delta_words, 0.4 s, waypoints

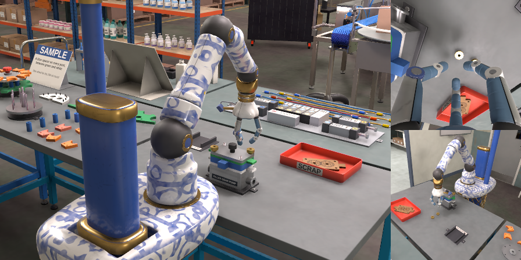R 183 684 1678, 0 100 0, 61 0 79, 34, tips 0 -25 147, 22 12 147, -21 13 147. Base. Camera 784, 0 36 93, 100 -1 0

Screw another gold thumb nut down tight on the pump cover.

R down 73 away 11 ccw 29 open 1t500500500i500500500m500500500 B500500500
